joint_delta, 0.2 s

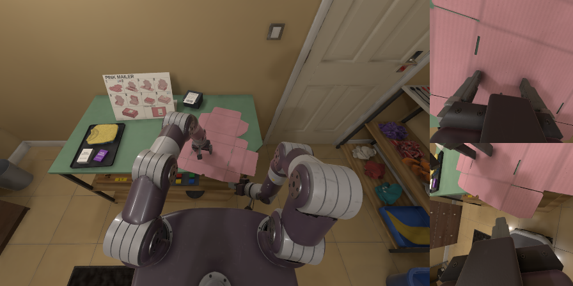R joints 10 22 95 72 124 53 -149, 340 -86 778, 43 59 -68, 33 -80 -50, 0. L joints -13 69 12 72 -2 15 4, 567 72 757, 19 -4 -98, -20 -98 0, 88. Torso joints 738. Base. Head 0 54. Camera 35 -1 1605, 57 0 -82, 0 -100 0

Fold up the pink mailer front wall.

R500499499501499500501500 L488505504499461516577501 B500500500
